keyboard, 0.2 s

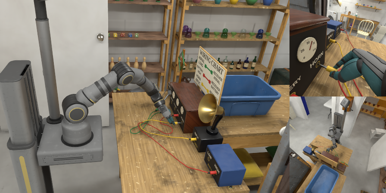R 205 797 1169, 55 83 6, 11 0 -99, 2, tips 14 28 104, 13 49 106, 5 37 53. Base. Camera 847, 3 48 88, 100 -6 0

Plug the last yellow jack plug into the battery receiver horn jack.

> d4 w1 x2
